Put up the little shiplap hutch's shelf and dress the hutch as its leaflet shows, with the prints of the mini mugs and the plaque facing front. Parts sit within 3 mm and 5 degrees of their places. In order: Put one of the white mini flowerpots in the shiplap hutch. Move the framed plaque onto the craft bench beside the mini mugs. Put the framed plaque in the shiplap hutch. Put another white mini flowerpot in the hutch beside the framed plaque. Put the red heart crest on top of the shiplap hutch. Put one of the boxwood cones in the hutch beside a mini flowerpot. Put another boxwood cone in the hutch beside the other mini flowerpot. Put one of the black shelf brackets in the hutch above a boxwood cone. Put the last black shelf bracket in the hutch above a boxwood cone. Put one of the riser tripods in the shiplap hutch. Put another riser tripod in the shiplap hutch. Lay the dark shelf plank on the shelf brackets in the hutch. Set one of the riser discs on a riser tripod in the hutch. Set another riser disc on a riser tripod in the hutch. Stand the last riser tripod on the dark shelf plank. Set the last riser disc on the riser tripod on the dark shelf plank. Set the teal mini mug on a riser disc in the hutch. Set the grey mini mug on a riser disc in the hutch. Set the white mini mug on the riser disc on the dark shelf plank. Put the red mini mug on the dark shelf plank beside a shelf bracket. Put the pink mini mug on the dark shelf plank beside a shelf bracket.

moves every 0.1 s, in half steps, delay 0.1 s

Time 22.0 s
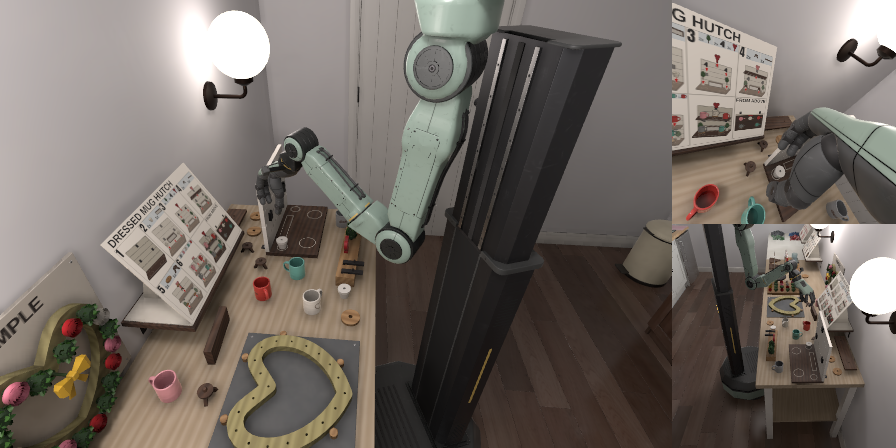C535 R447646482491599494437499578054t519520648i531593649m508593650r487548579e537634425

B495500561
R500500500 B495500564
B495500565
B495500565
B495500565
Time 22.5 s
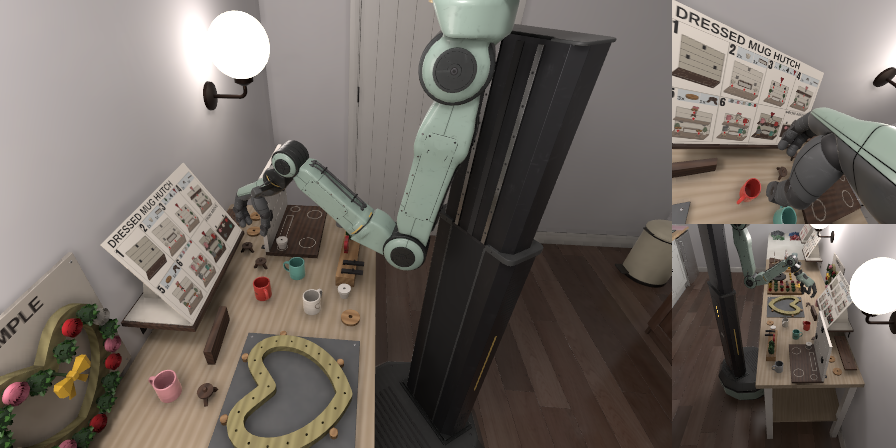C535 R439646450493599492419499559054t519520648i531593649m508593650r487548579e541634418

B495500565
B495500562
B495500559
R500500500 B495500555
B496500551
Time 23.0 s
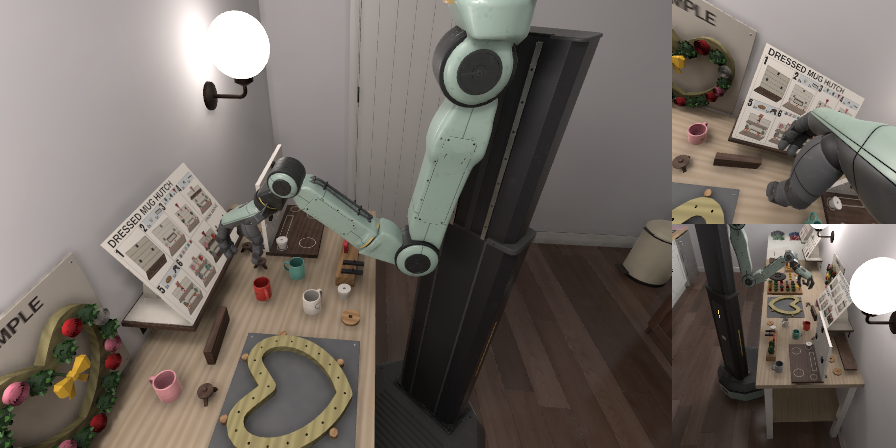C535 R439646423495599491408499540054t519520648i531593649m508593650r487548579e545634415

B497500546
B497500539
B497500532
B498500525
R501500503 B498500518
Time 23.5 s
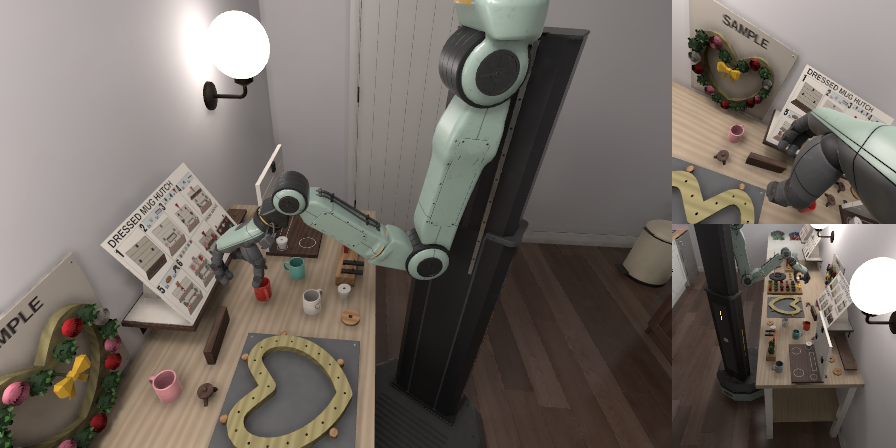C535 R443646401497599491403499523054t519520648i531593649m508593650r487548579e549634412

R499500502 B499500511
R499500502
hold
hold
hold
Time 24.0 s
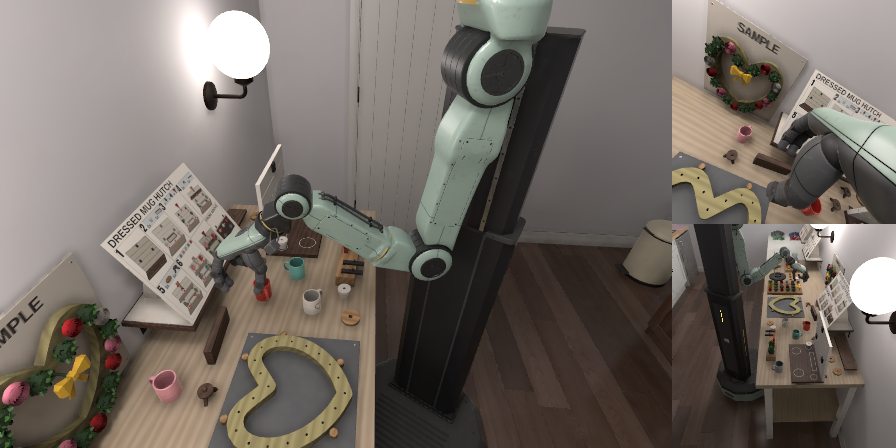C535 R444646398497599490402499520054t519520648i531593649m508593650r487548579e550634412

hold
R500504500
R500512500e500512500
R500522500e498524499
R500530500e498534499
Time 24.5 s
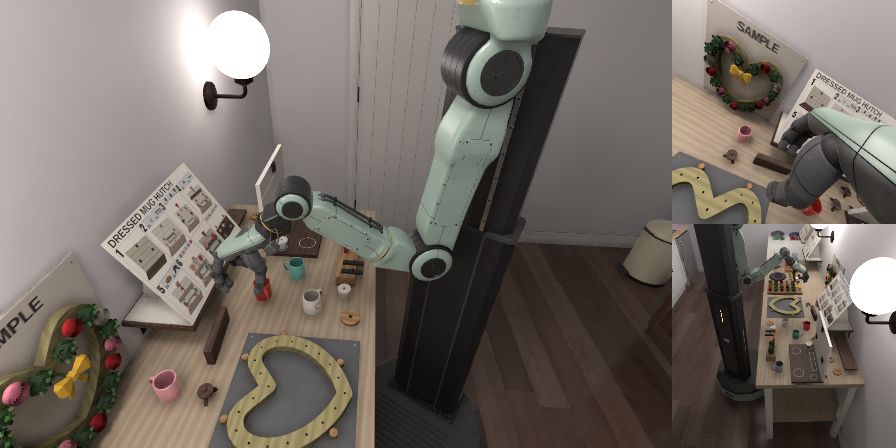C535 R444648398497599490402499520054t519520648i531593649m508593650r487548579e550637412

R500540500e500538500
R501548498e504540500
R501550498e506540501
R500544500e502540501
R500538500e500540500
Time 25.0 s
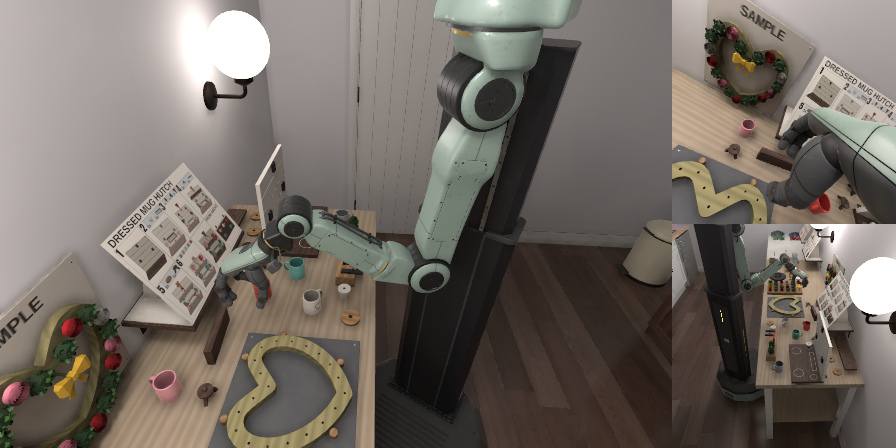C535 R444661398497599490402499520054t519520648i531593649m508593650r487548579e551648412

R500538500e500540500
R500540500e500540500
R500538500e500540500
R500538500e500540500
R500538500e500540500
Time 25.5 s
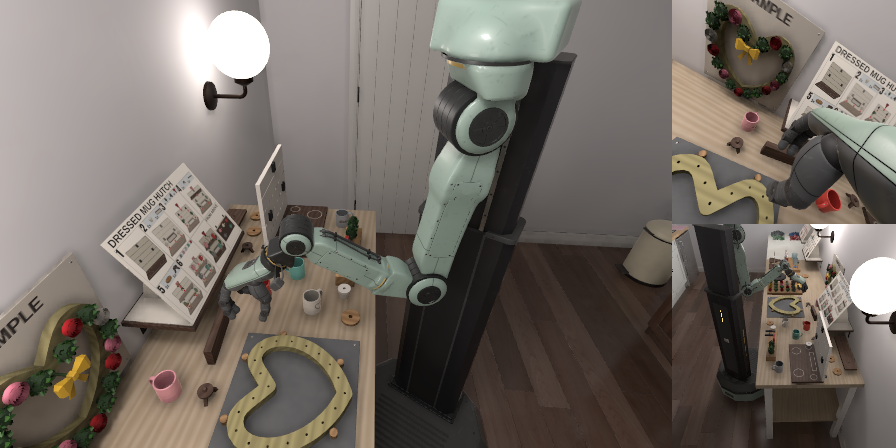C535 R444672398497599490402499520054t519520648i531593649m508593650r487548579e550659412

R500540500e500540500
R500540500e500540500
R500540500e500540500
R500538500e500540500
R500538500e500540500
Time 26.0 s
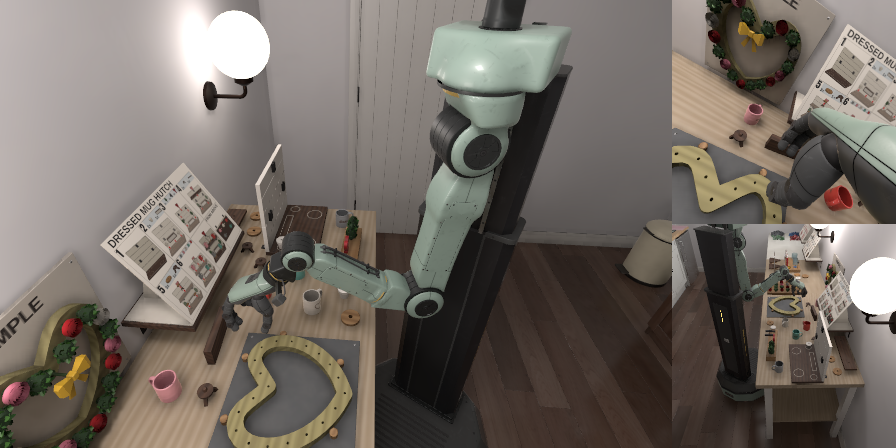C535 R444682398497599490402499520054t519520648i531593649m508593650r487548579e551668412

R500538500e500540500
R500538500e500540500
R500538500e500540500
R500540500e500540500
R500536500e498540499
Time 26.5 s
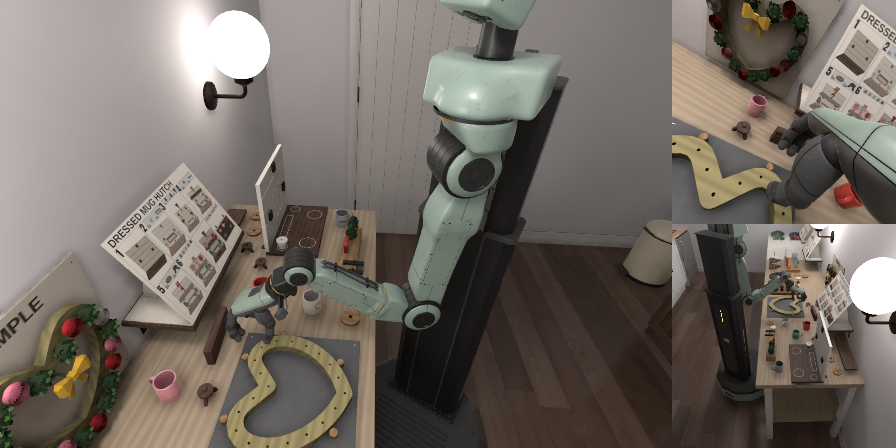C535 R444694398497599490402499520054t519520648i531593649m508593650r487548579e550681412

R501526498e494538499
R500514500e494524499
hold
R500500500
hold
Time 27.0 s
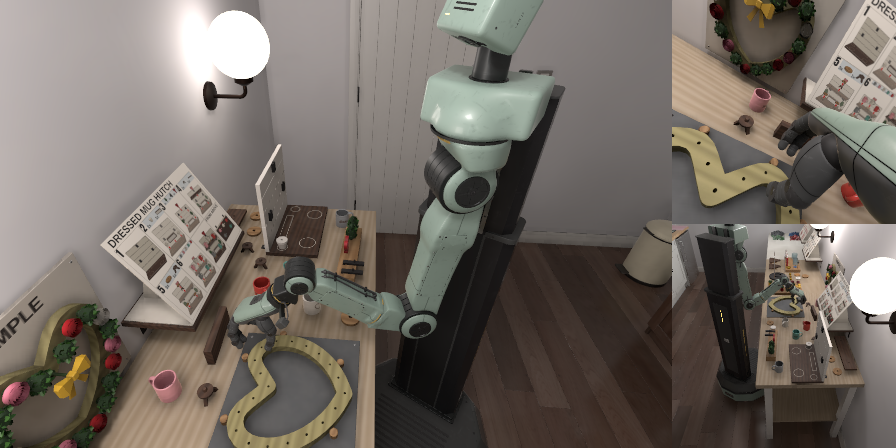C535 R444699398497599490402499520054t519520648i531593649m508593650r487548579e549687412

hold
Ri500500501
Rt500495501i499506502m499492497
Rt500484502i495515502m498472481
Rt501478501i492525500m498465462
Rt501477499i492522498m500469447
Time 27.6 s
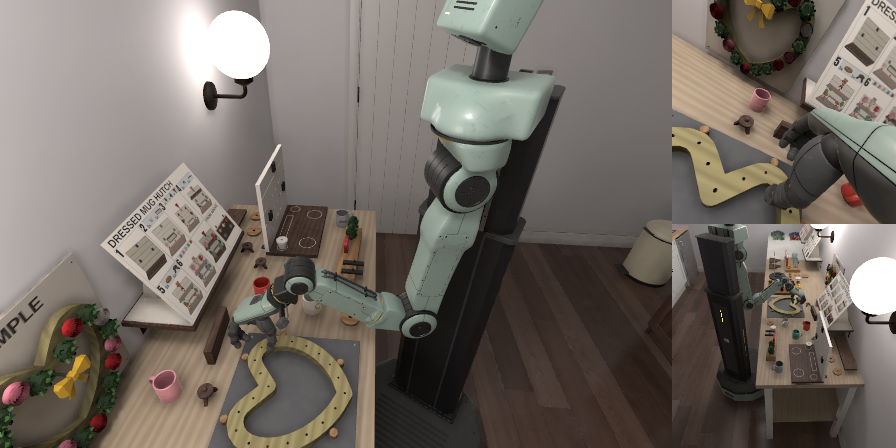C535 R444699398497599490402499520060t519510650i528603652m507574639r487548579e549687412

Rt500481497i493516497m501485464
Ri497508498m501496479
Ri498504499m501499493
Rm500500495
hold
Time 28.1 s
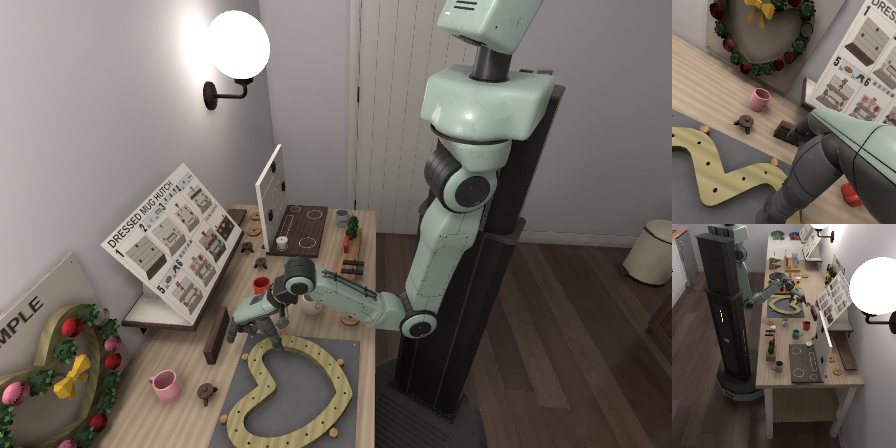C535 R444699398497599490402499520082t519487647i520624649m508552590r487548579e549687412

R499500502t500507501i500498500
R495500506500498504500t500511501i500495501
R491498511500498509500t500513501i500492501
R486496516501498512500t500512500i500490501
R483496519502496514500t500511500i500489500
R476498524501494518500t500511500i500489500
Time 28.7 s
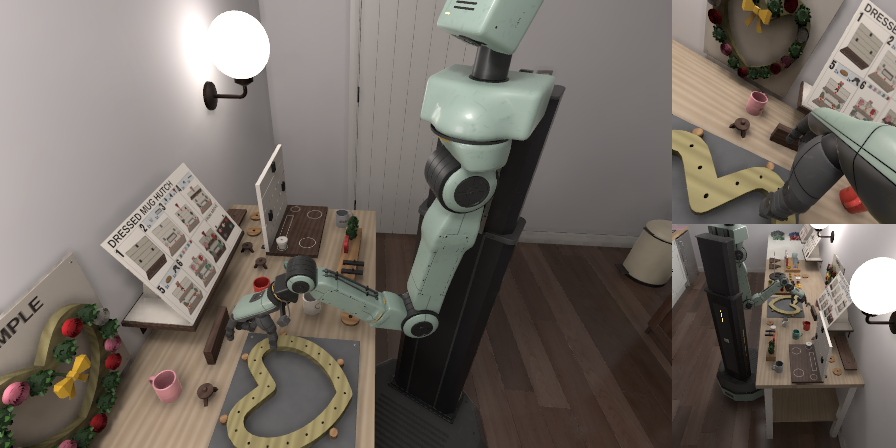C535 R441698401490599491402492518062t519502649i520614650m507552589r487548579e552687412

R472498529501494522500t500511500i500490500
R467496533504494526500t500512500i500490500
R466494537504494530500t500511500i500489500
R464494536503494532500t500510500i500489500
R465498534507494534500t500508500i500489500
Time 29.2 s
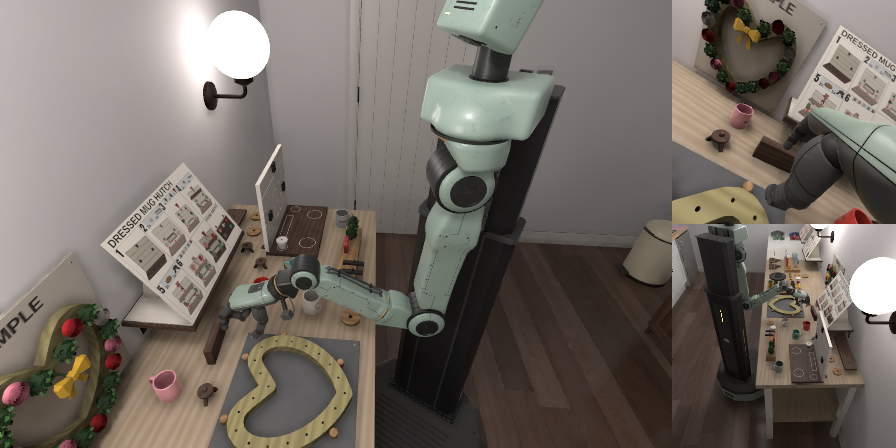C535 R431697410468594492406469511036t519519649i520597650m507552589r487548579e558687413

R464504530508494536500t500499500i500498500
R470508524508494535500t500497500i499500500
R477516516511498529500t500499500i499498500
R485522509510500522500t500504500i500495500
R491524505506500516500i500495500
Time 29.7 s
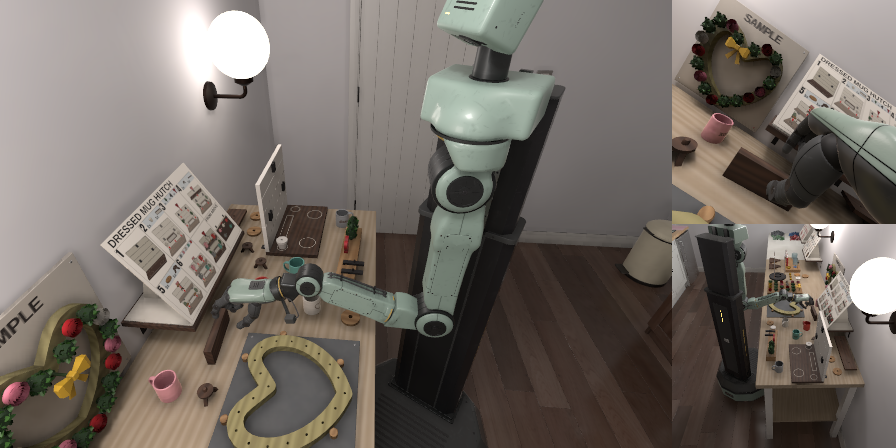C535 R422698417442582497418443503031t519521649i519591650m507552589r487548579e563687413

R495522502506500511500t500504500
R496516500505500509500t500499500i499500500
R496512500502500505500t500501500i500499500
Rt500505499i500494499m500500499r500500499
Rt500499500i500499500m500501501r500500501
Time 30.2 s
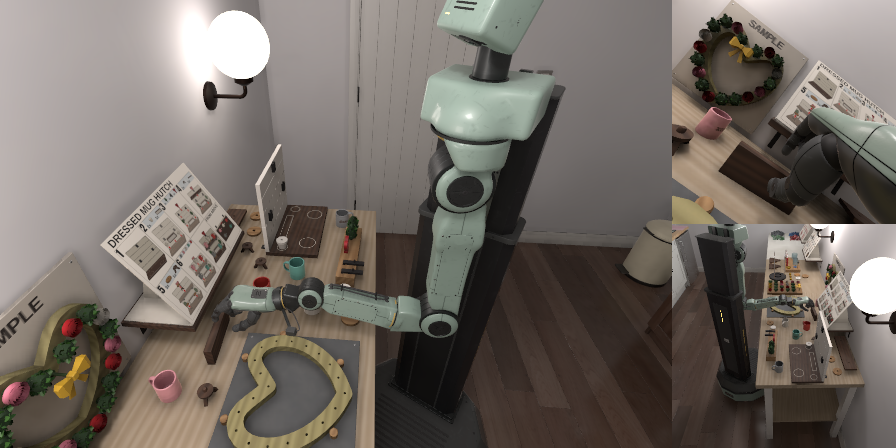C535 R420703417436577500423436501026t519525649i519588650m508552589r487548579e565687412

Rt500499500
Rt500498500i500501500r500500501
R500500500
Ri500499500
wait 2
R489508500
R480518500
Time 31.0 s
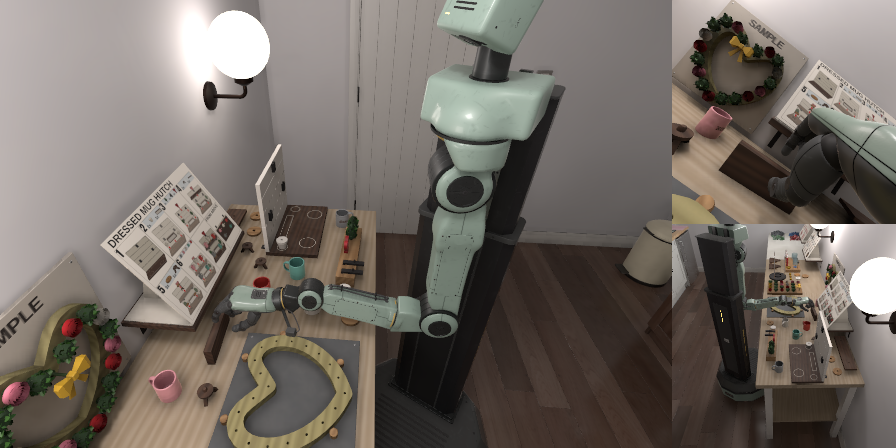C535 R420703417436577500423436501025t520526648i520587650m508553590r487548580e565687412

R474524499502500501500
R474526499
R478522501
R484520502t500500501i500498500
R491516500t500504500i500495500
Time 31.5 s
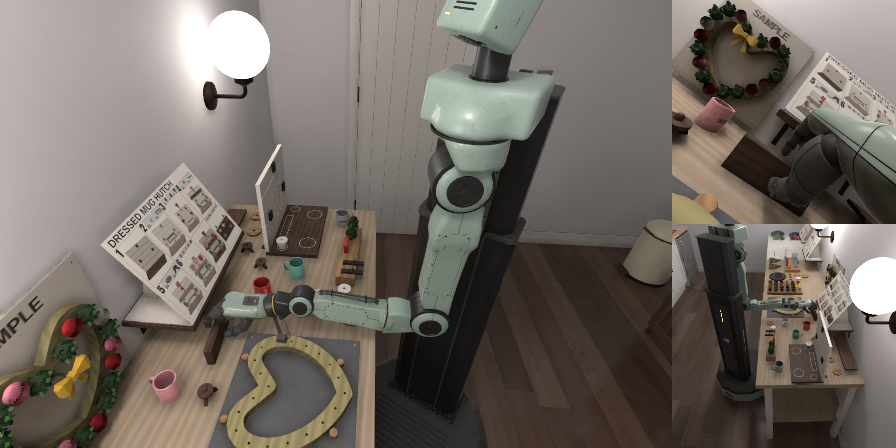C535 R413710417436576501424436500025t519526648i520587650m508553590r487548580e558687413

R496512500t500504500
Rt500505500i500495500
Rt500504500i500495500
Ri501495500
Rt500504500i500499500
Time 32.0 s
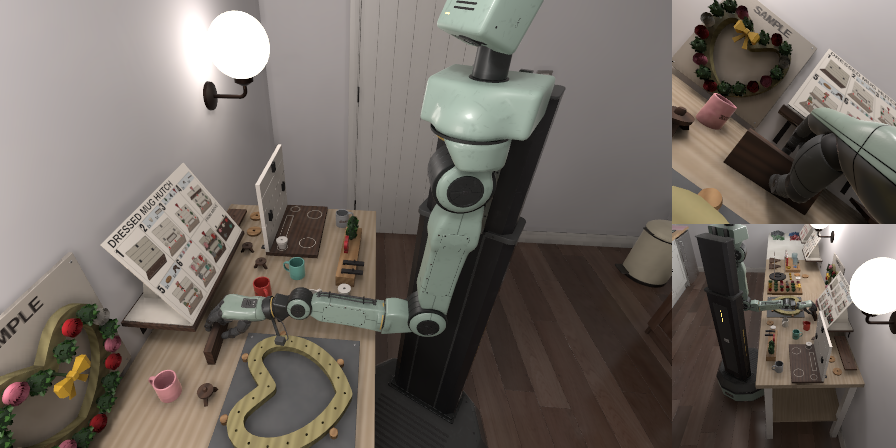C535 R412712417436576501424436500017t520531649i520581650m508553590r487548580e558687413

Rt500505499i500494499m500500499r500500499
Rt501512497i501488497m500499496r500500496
Rt501516496i502482495
Rt501514496i502487496m500500496r500500496
Rt501515496i502488496m500500496r500500497
